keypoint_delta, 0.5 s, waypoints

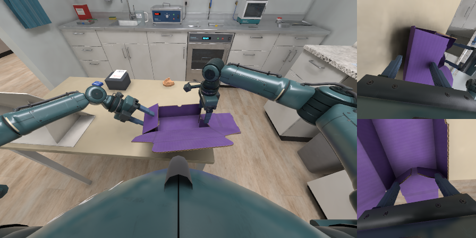R 118 404 396, 0 100 1, -11 -1 99, 87. L -145 411 367, 72 69 9, 69 -72 7, 69. Base. Head 0 49. Camera 1294, 0 75 66, 100 0 0

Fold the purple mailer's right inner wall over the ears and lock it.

R500512501500498490498503499 L554490507462551495475502496 B500500500 E501500
